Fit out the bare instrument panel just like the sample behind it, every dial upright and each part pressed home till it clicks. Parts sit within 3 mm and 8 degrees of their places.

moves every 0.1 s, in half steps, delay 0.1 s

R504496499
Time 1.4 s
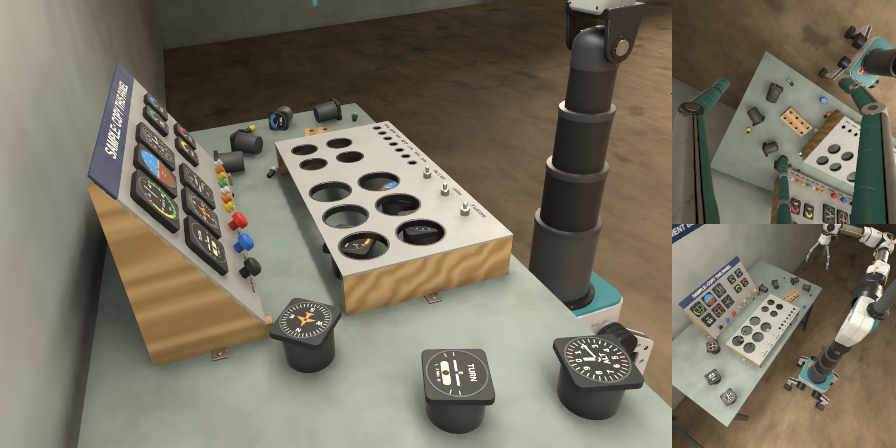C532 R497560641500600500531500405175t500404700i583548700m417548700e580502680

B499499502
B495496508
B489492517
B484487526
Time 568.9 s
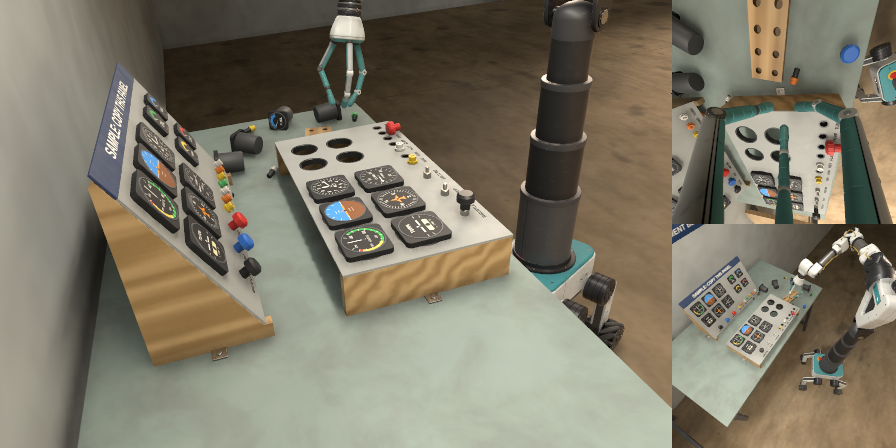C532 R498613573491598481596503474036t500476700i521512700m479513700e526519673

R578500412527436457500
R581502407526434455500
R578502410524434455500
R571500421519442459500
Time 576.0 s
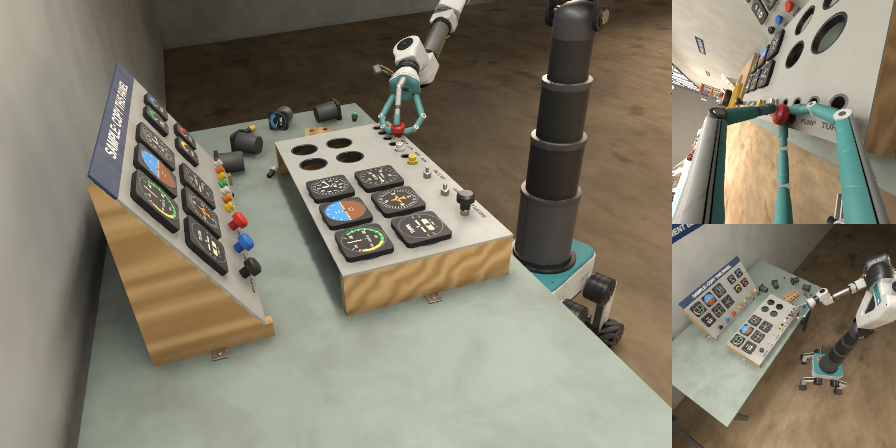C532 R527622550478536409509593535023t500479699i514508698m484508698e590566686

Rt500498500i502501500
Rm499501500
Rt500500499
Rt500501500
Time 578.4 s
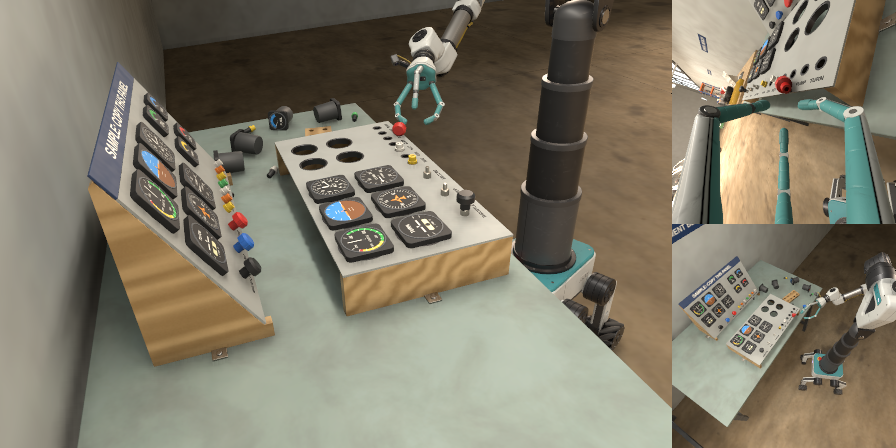C532 R540621566478536409509593535049t500469699i527515699m473515699e610558693

B498519492
B496531487
B495541483
B495550479
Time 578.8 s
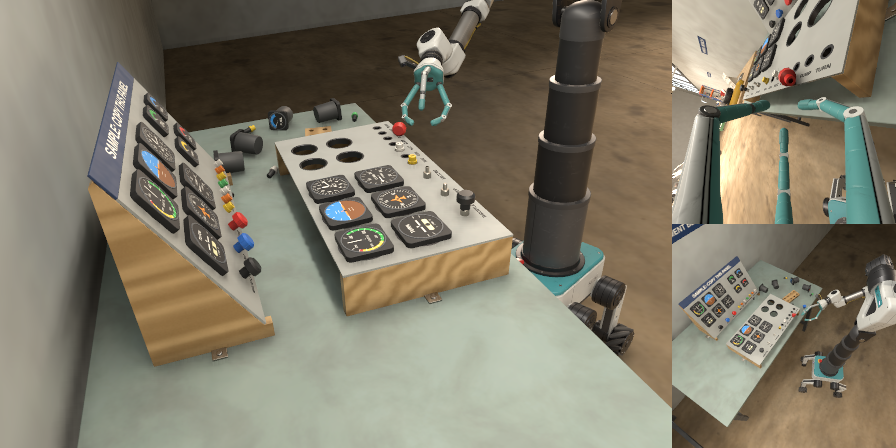C532 R548622563475536410510593534049t500469699i527515699m473515699e623558686

B494557475
B493562473
B493565471
B494566470
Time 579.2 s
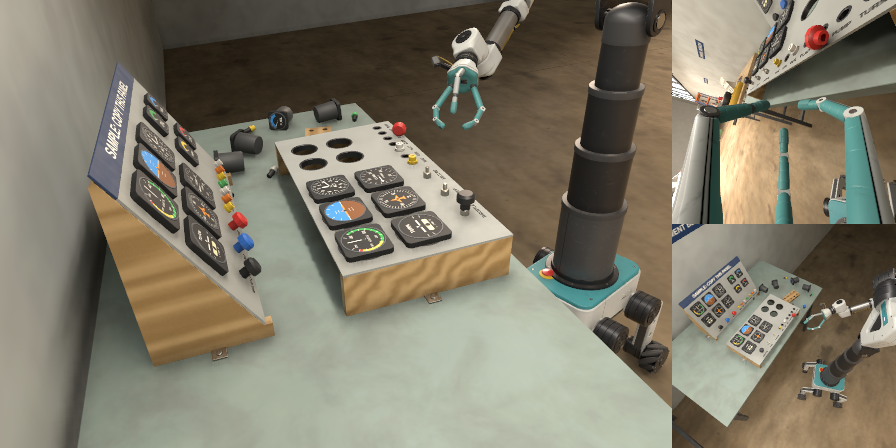C532 R567621551468536412512593533049t500469699i527515699m473515699e650558669

B493567470
B493566471
B493563473
B494557475
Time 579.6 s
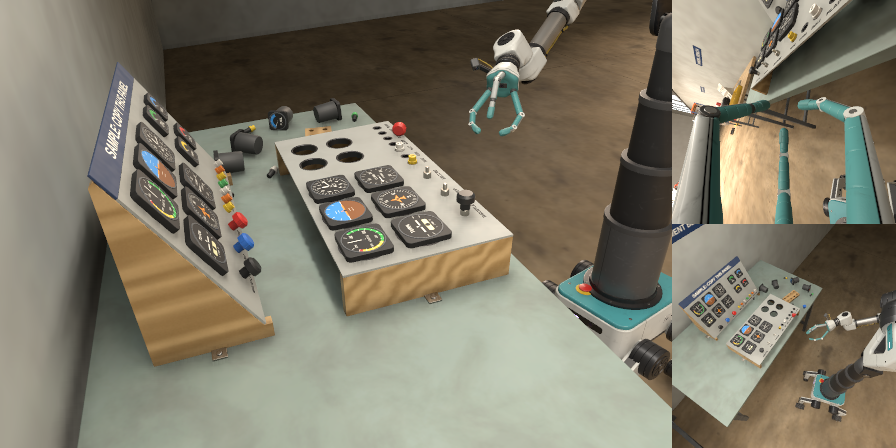C532 R585621538460536415515593532049t500469699i527515699m473515699e678558649

B495551477
B496543481
B496534485
B497523490
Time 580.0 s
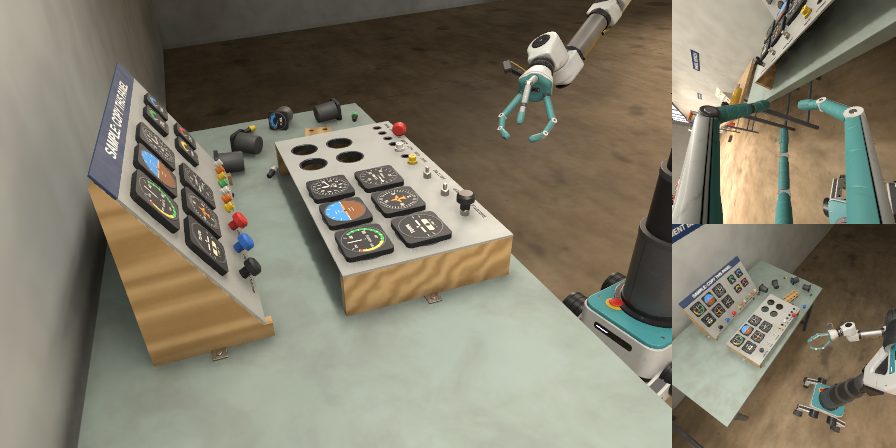C532 R596621528455536418517593531049t500469699i527515699m473515699e696558634

B498512494
hold
hold
hold
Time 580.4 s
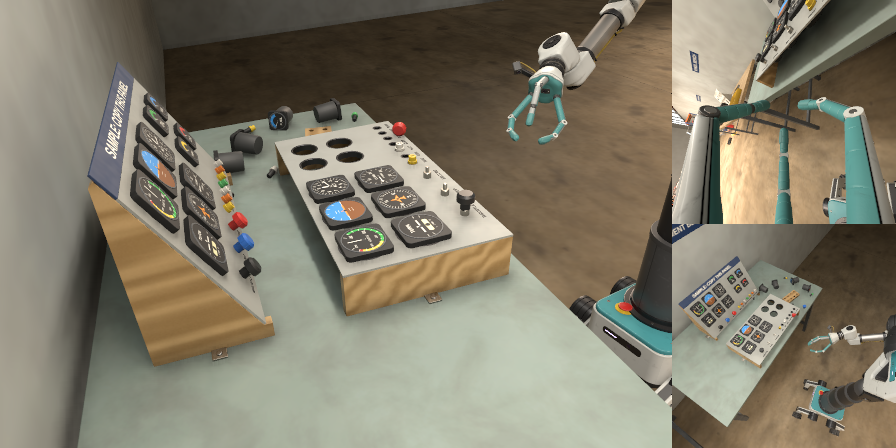C532 R598621527455536418518593531049t500469699i527515699m473515699e699558631

R500500500
hold
hold
hold
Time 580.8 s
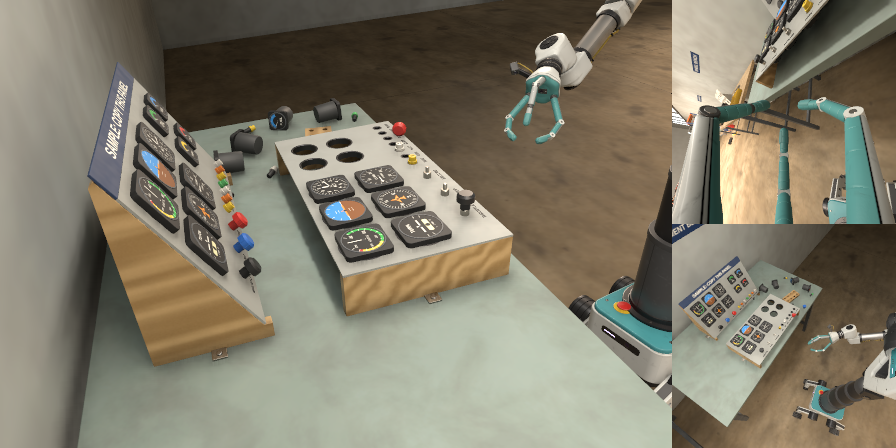C532 R597621528455536418518593531049t500469699i527515699m473515699e699558631

hold
hold
hold
R476492505504508484500
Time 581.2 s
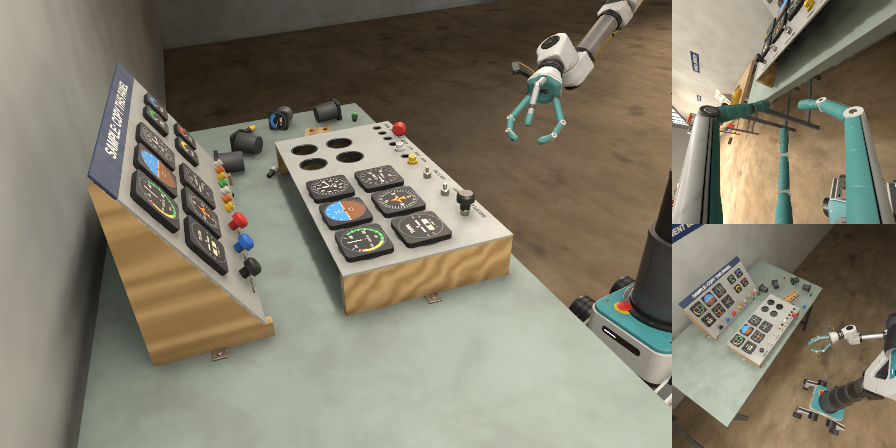C532 R598621527455536418518593531049t500469699i527515699m473515699e699558631

R451486510509514466500
R429480515513522452500
R420480517514524448500
R418478518513526446500
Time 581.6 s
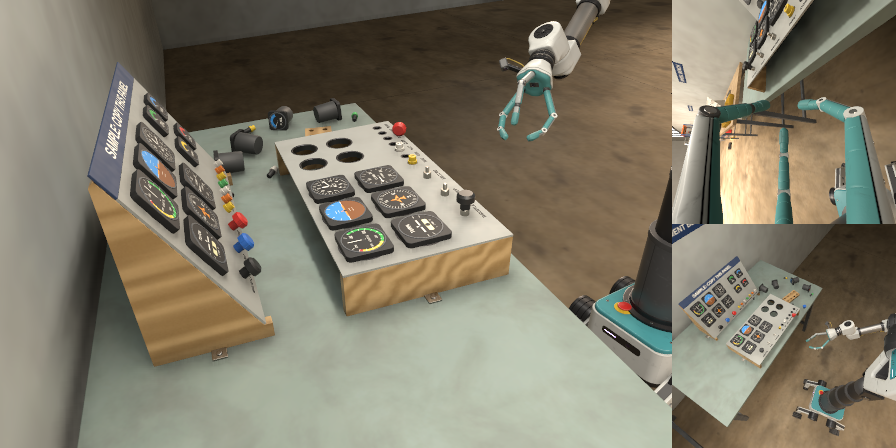C532 R589620530457549425540585533049t500469699i527516699m473515699e674546645

R415476517515528445500
R413476517517530445500e271340503
R420480517517530451500e320362484
R430482518517528459500e379396479
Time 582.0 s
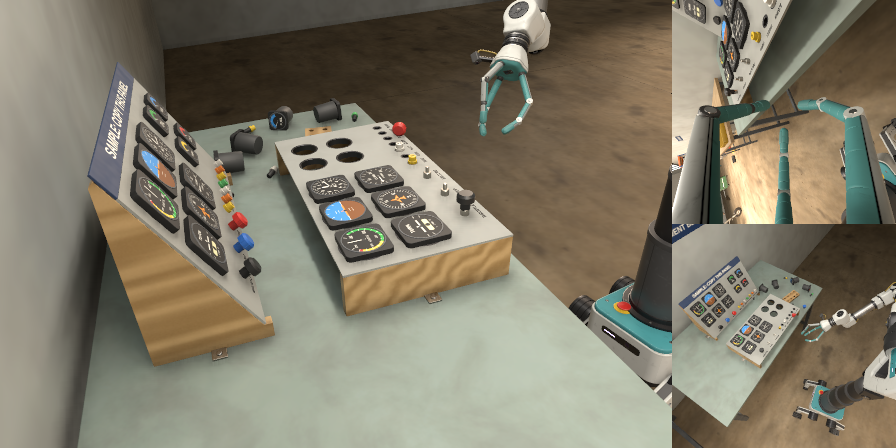C532 R575618533464567435568567530049t500469699i527516699m473515699e636521648

R437484521516530464500e420434478
R439484520517530466500e449464482
R437486519516532464500
R432484518520534461500
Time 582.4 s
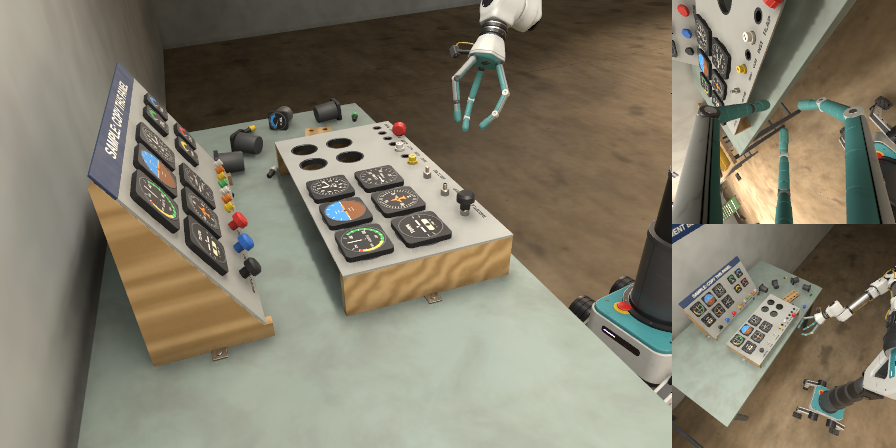C532 R564616537468579447584549523049t500469699i527516699m473515699e626514644

R430482516521538458500
R433482513522538460500
R439482512521536465500
R431482514523542466500
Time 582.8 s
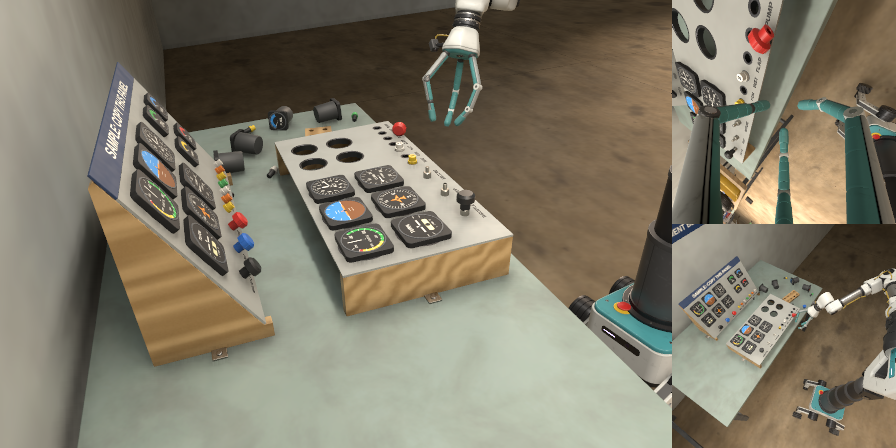C532 R553615541477590463596528508049t500469699i527516699m473515699e620522639

R416480519529548464500
R402478521532556461500
R397478520537560462500
R407478517536556466500
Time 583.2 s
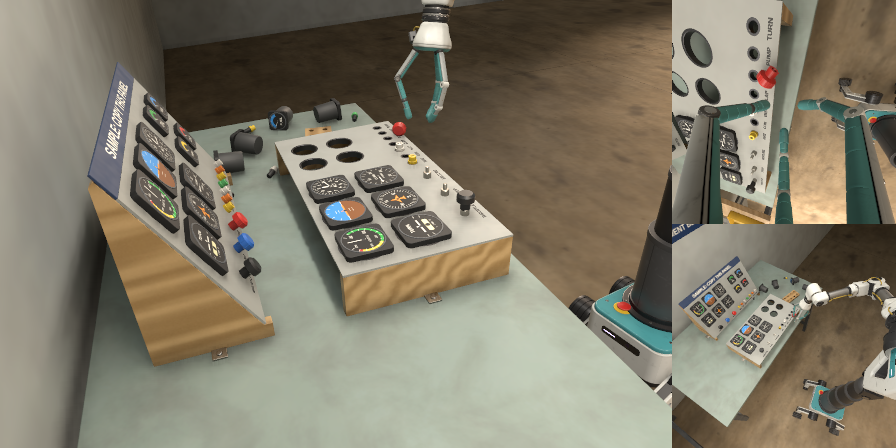C532 R538613546489598483598508483049t500469699i527516699m473515699e610536625

R423480514531548472500e419524388
R449484511524534483500
R471488507516520491500
R488494503
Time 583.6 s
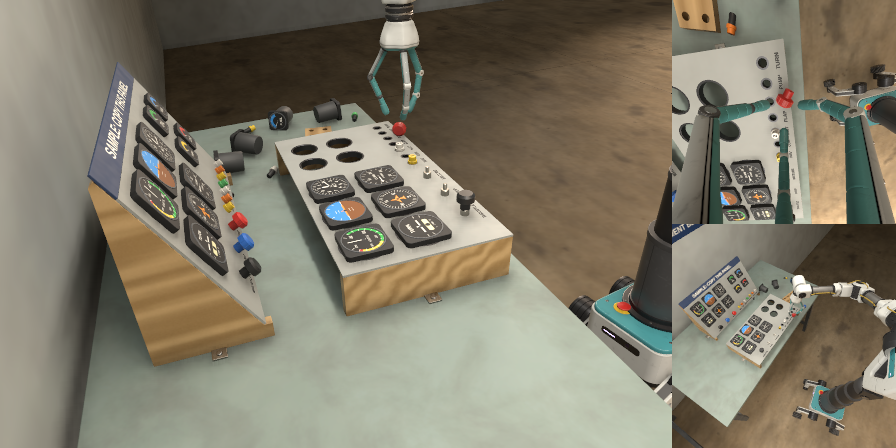C532 R528611549500600499592500462049t500469699i527516699m473515699e599539610

R497496503504504499500
R501498502
hold
hold
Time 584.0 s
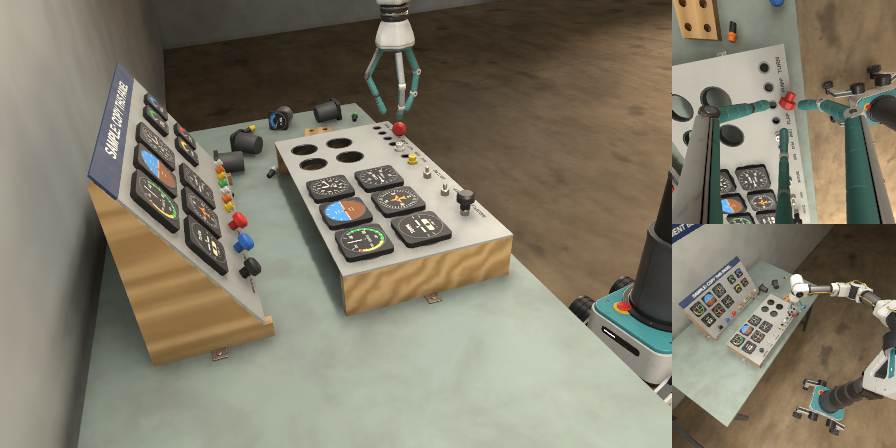C532 R527611549500600500592500460049t500469699i527516699m473515699e598539608

hold
hold
hold
R504496501
hold
R504494501
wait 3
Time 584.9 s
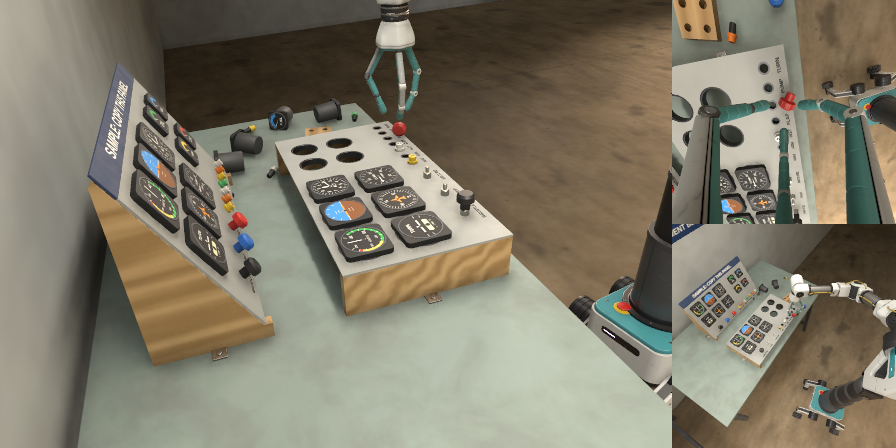C532 R527610550500600500592500460049t500469699i527516699m473515699e598539609

R503500495508510498500t500501500i499499500m502499500
R502502493518520497500t500507499i491495498m509495498
R503504489524528495500t500501500i499499500m502499500
R501504489526530495500t500509498i490494498m510494498
R501504489524530497500t500500501i502501501m498501501
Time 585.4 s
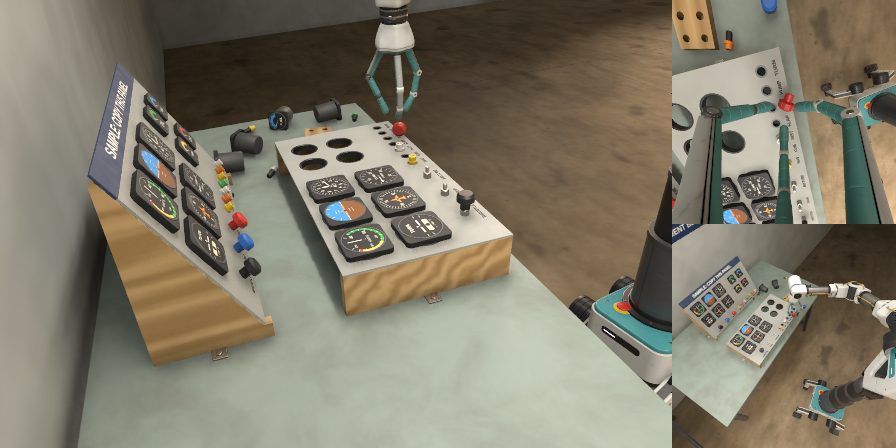C532 R527611549503600509587502451039t500473699i522513698m478513699e595541602

R501504489524530497500t500503500i496498500m504497500
R503506491527530498500t500498501i504502501m496502501
R503506489527530498500t500500501i501500501m499501501
R503506491527528500500e477498442
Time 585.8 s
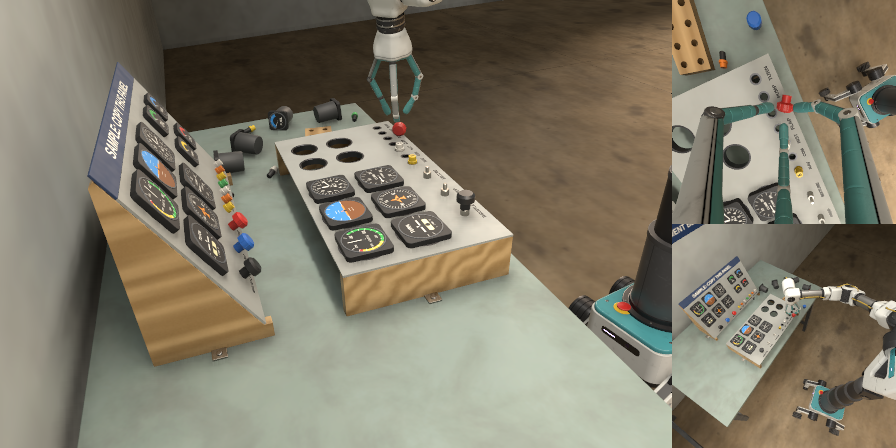C532 R528612549507597522578508438035t500475699i521512699m480511699e592543592

R502504491525524501500e475486451
R501502496519518501500
R501500496511512501500
hold
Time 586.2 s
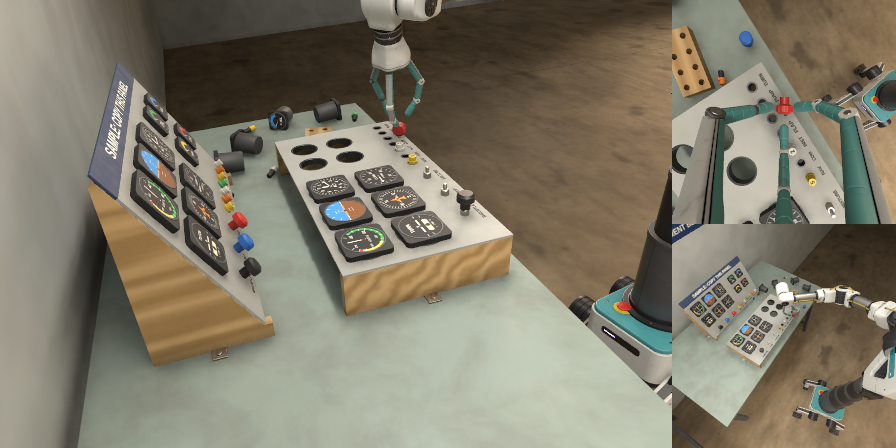C532 R528613548511594533569517430036t500475700i521512699m479512700e589541586

hold
hold
hold
hold
R506516505500498500500
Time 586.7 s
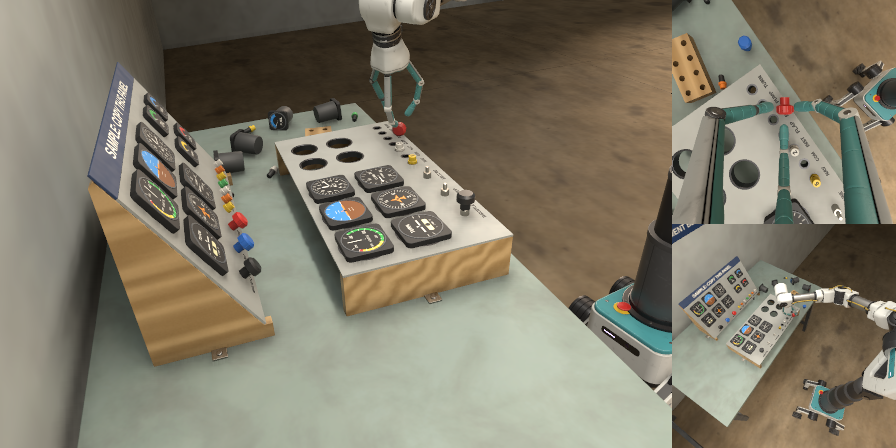C532 R528613548511593534568518428036t500475700i521512699m479512700e589541585

R507532510
R509546518
R509546518t500504500i497499500m503498500
R508534514t500510500i493496500m507496500
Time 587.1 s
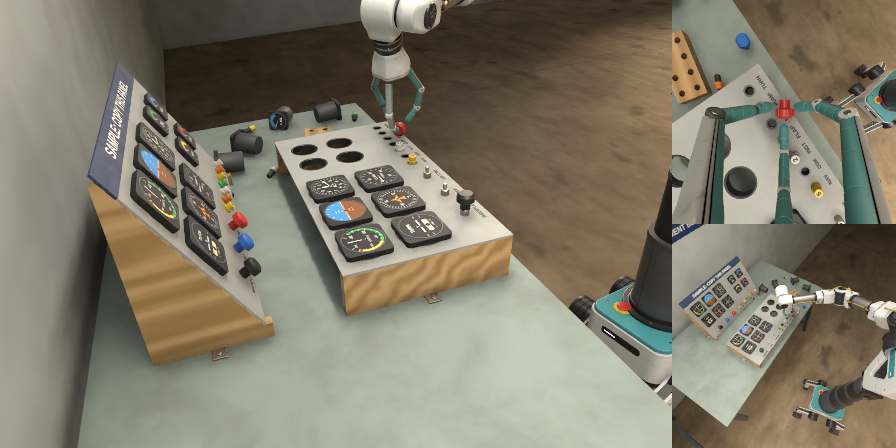C532 R528620551511593534568518429034t500476700i521512699m480512700e590543586

R506522507t500502499i498499499m502499499
R505508503t500509497i489494497m511494497
Rt500518493i477487491m523487491
Rt500520493i476487490m525486490
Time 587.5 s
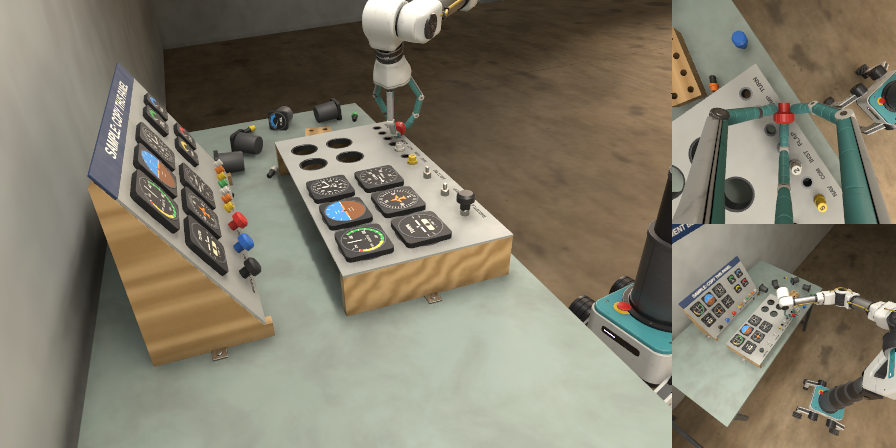C532 R529623551511593534568518429020t500484698i514507698m485509699e591544587

Rt500519493i477487490m526485489
Rt500518494
R503494497501500502500i476488490m526484489
R504474484498504509500t500520493i473486488m529482487
